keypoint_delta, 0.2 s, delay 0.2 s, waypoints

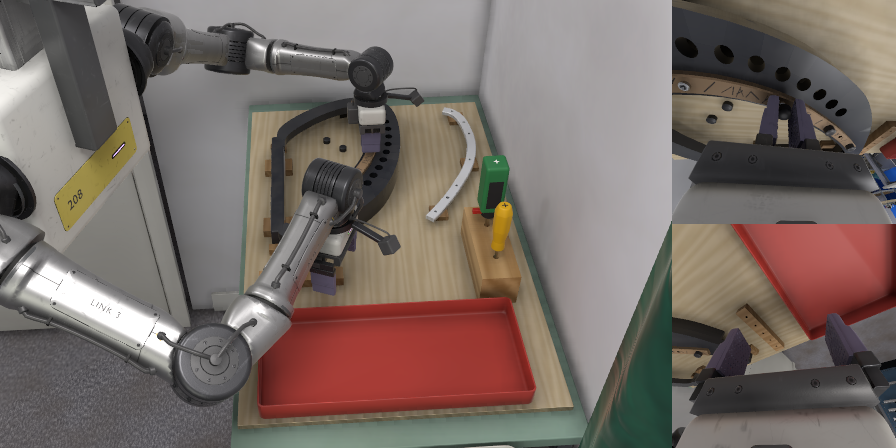R -20 917 859, 0 100 0, -33 0 -95, 94. L 55 993 1285, 0 99 -12, 5 -12 -99, 16. Base. Camera 1084, -1 69 72, 100 2 0

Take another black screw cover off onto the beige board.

R500500500 L464490496499505535501498504 B500500500
